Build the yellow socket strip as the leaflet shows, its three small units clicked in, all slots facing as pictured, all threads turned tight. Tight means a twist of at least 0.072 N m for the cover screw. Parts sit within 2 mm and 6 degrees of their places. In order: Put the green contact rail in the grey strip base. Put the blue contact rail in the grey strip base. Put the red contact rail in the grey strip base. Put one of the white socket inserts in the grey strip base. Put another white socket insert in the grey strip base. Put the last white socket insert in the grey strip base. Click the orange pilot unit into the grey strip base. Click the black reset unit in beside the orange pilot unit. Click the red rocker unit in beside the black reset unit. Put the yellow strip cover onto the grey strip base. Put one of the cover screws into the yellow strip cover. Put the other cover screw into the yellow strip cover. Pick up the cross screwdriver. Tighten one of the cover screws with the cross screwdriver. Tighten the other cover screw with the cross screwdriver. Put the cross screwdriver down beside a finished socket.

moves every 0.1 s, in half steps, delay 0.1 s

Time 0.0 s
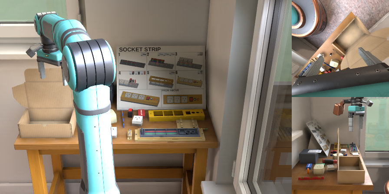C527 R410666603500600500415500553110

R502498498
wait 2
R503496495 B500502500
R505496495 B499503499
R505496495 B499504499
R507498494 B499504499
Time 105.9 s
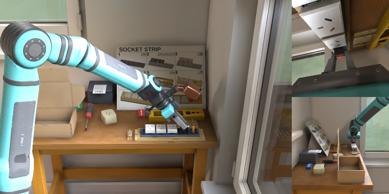C527 R542715599565576500499500600027

hold
hold
R500502500500498498500
R498506500
R498512500
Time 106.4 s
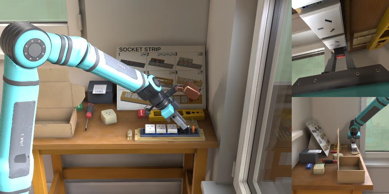C527 R542715599566575501499500600027

R498514498
R498514498
R498514498502500500500
R498514500
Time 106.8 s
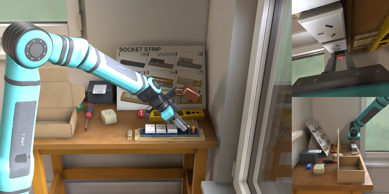C527 R542718599566575501499500600027

R500516500
R500518500
R500522500
R500524500
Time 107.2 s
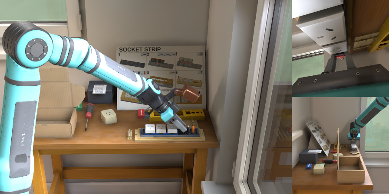C527 R542718599567574501499499600027

hold
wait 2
R500510498
R500500498
hold
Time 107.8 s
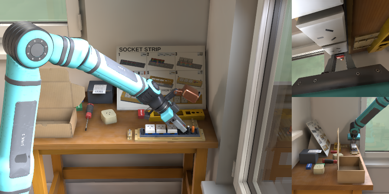C527 R542719599567575501499500600027

R500498498500500502510
R498498500500500502509
hold
hold
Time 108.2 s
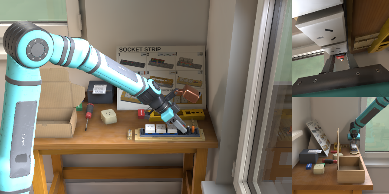C527 R542719599566575501499500600036

R498496498
hold
hold
hold
R498474498
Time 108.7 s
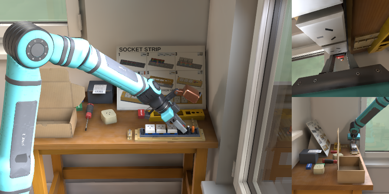C527 R542719599566575501499500600036

R497454505500500498500
R494442526501498496500
R488446556500498492500
R481462590499498488500
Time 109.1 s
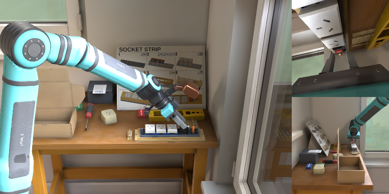C527 R541712601567574502498499600036

R477478616500498484538
R474490631500498482500
R473500635501496479500
R475510625502496481500
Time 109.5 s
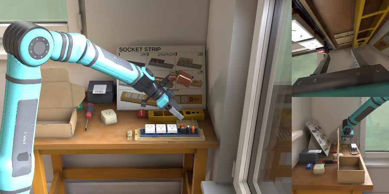C527 R538710617572569502497500600074

R478518610503496485500
R481526580502498489500
R488528554
R492520528
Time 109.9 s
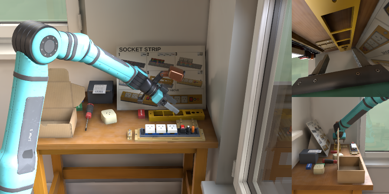C527 R535714634577563503496500600074

hold
R497502505
hold
hold
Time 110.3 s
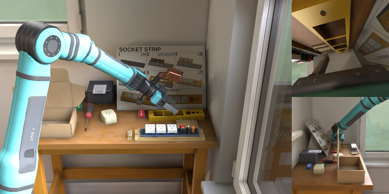C527 R535715636578563503496500600074

hold
R498518500
R497536503500498500500
R497548505
R498546502
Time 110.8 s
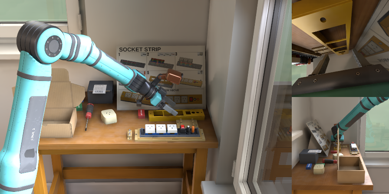C527 R535718636578563504495500600074

R498532500
R500522498
hold
hold
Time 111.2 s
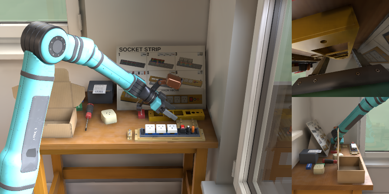C527 R535724637578563504495500600074

hold
R498498498500500500460
R498498498500500500460
R498498500500500500460
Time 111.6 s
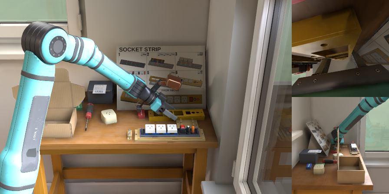C527 R535724637578563504495500600060

R500498500500500500490
R500498500500500500490
R500498498500500500490
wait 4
R500488500
R499476496
R494450483
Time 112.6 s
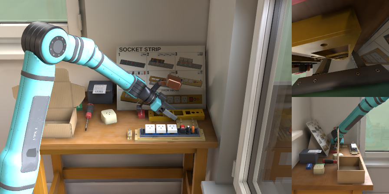C527 R535723637578563504495500600060

R489430461
R481420426500502500500
R474424395500504500500
R467440370500504498500
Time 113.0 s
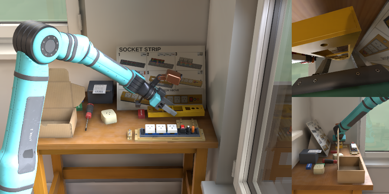C527 R532713628578563504495500600060

R464458358500504498500
R464476360500504500500
R467492372500504500500
R473506398
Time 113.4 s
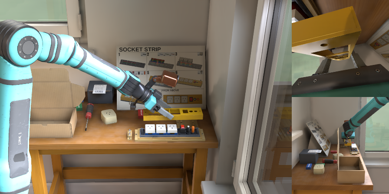C527 R527708608578563502497500600060

R479514427
R488514458
R493508479500502500500
hold
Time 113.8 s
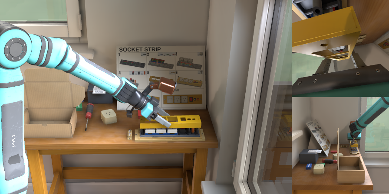C527 R525710599578563502498500600060

hold
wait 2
R500500498
R500504498
R498508498
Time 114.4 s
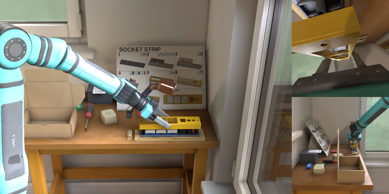C527 R525711598578563501499500600060

R498510500
R498512500
R498512500
R498512498
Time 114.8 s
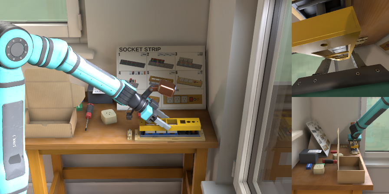C527 R525713599578563501499500600060

R498512498
R500512498
R500512498
R500512498
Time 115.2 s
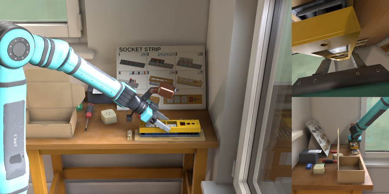C527 R525715599578563501499500600060

R498512498
R498512500
R498512500
R500514500
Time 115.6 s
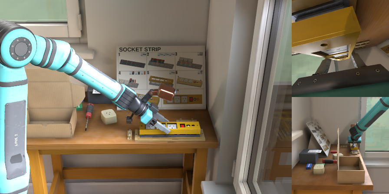C527 R525718599578563501499500600060

R500514498
R500510498
hold
hold
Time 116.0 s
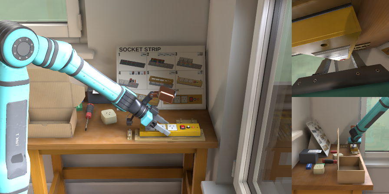C527 R525720598578563501499500600060

hold
R498500500500500500510
hold
hold
hold
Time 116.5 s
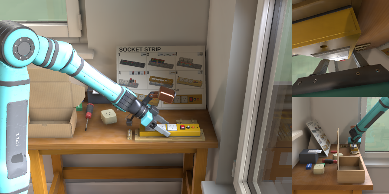C527 R525720599578563501499500600070

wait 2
R500476498
R495456497500500502500
R481448496500500510500
R462454494499500521500
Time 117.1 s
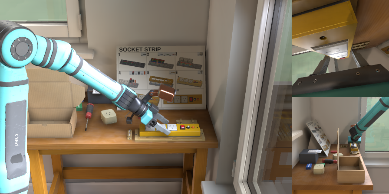C527 R524717598578563501499500600070

R443468494500500535500
R427480494498500548460
R412490493499500558460
R402498491499500568460
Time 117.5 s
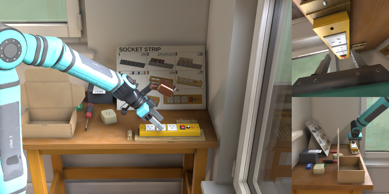C527 R516712597565576500499501600053

R387502491501500576475
R377506491500500582500
R375508493500500582500
R382512494501500576500
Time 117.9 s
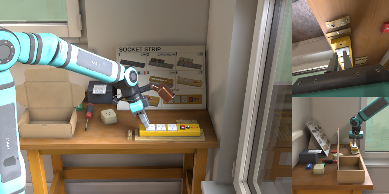C527 R498713596528596499500501600017

R403516495501498559500
R427518496501500541500
R456514496
R476510495499500513500
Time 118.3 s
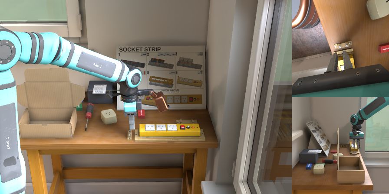C527 R486715596504600500499500600017

hold
hold
hold
hold
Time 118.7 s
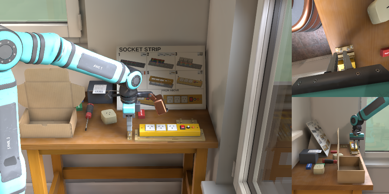C527 R484717595500600500499500600017

R500514502
R499528504
R499534504
R498530502
R498522500
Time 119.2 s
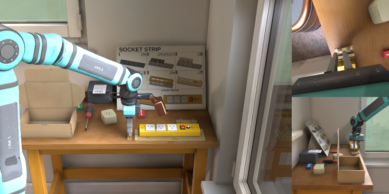C527 R484720596500600500499500600017

R498514498
R498508498
hold
hold
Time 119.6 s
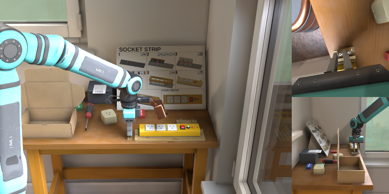C527 R484723596500600500499500600017

R500498500502500500483
hold
hold
hold
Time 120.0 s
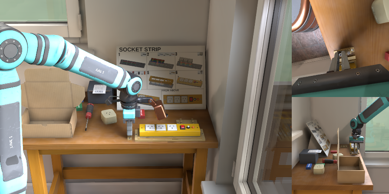C527 R484723596500600500499500600008

hold
hold
R498488498
R500476500
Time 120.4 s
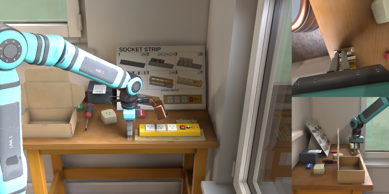C527 R484723596500600501499499600008

R511452502
R526434504
R547434508
R562444511
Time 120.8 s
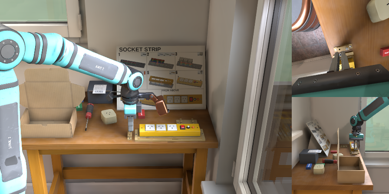C527 R486717596500600501499499600008

R562468511
R554488510
R534498507
hold
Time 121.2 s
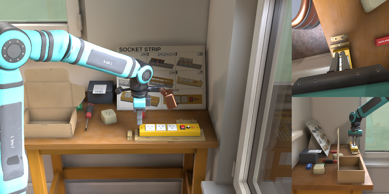C527 R495712598500600501499499600008

hold
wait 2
R500500498
R500502498
R498506498
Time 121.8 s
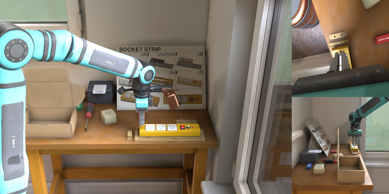C527 R497712598500600501499499600008

R498508498
R498508500
R498508500
R498508500
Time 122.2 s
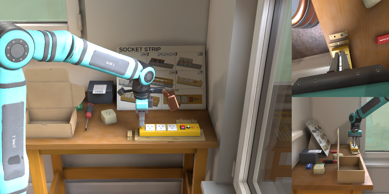C527 R497713598500600501499499600008

R498508498
R500508498
R500508498
R500508498
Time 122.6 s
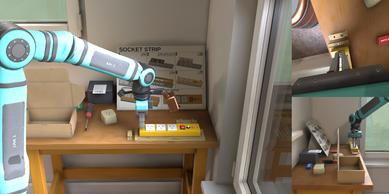C527 R497715598500600501499499600008

hold
hold
hold
R498498500500500500510
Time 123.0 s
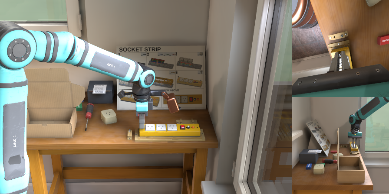C527 R497716598500600501499499600008

R498498500500500500507
hold
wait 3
R498488498
R498478498500498500500
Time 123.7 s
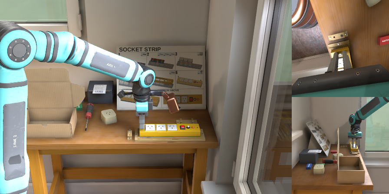C527 R497716598500600500499500600015

R492474500500482500500
R486476503500462500500
R482482504500442500500
R479488505500428498503
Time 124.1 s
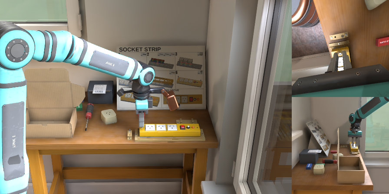C527 R496713598500600500488500599015

R479492505500420498500
R477496505500416500500
R477498505500416500500
R477500505500416500500
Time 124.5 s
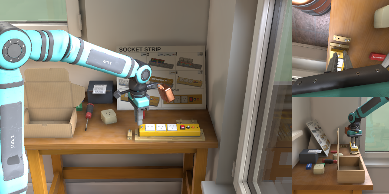C527 R493712599500600500454500589018

R477502505500416500500
R477502505500416500500
R477504505500414500500
R477504505500416502500
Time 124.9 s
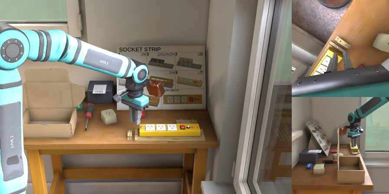C527 R489713600500600500417500556018

R477506505500416502500
R477510505500422502500
R479514505502434500500
R482518502502452500500
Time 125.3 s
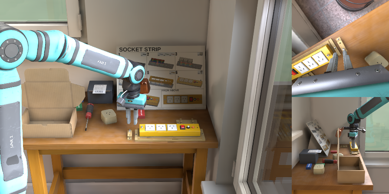C527 R486714601500600500402500521018

R488514501500470500500
hold
hold
hold
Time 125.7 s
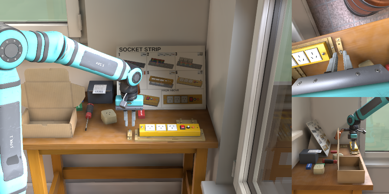C527 R484716602500600500400500500018

hold
hold
R498514500502500500500
R497530503
R497536503
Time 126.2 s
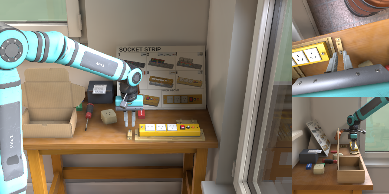C527 R484717602500600500400500499018

R498532502
R498522500
R500514500
R498508498
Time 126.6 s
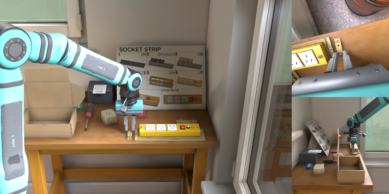C527 R484722602500600500400500499018

hold
hold
R500498500500500500482
hold
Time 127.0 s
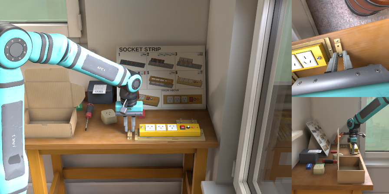C527 R484723602500600500400500499018

hold
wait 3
R498488498
R502476498
R516454498
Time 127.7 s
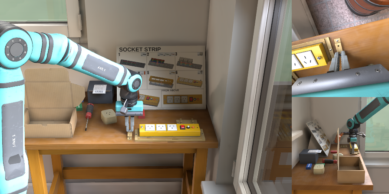C527 R484723602500600500400500499008

R538436497
R573430496
R603434493
R628446494
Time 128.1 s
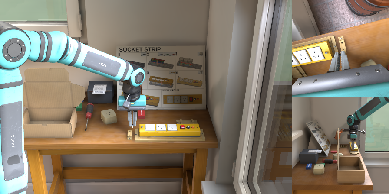C527 R490714602500600501400500499008

R640458493
R646468492
R648476491
R650484491
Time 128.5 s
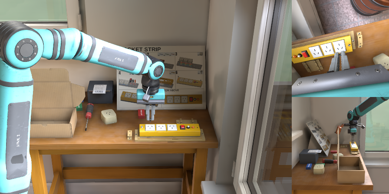C527 R508708601499600501400499499008

R650490491
R650498493
R648504493
R636512494
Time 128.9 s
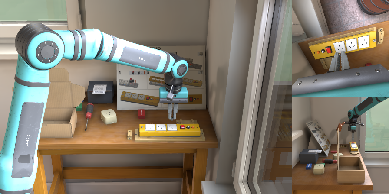C527 R531707600499600500400499499008

R620520493
R587526495
R559528497
R532520497
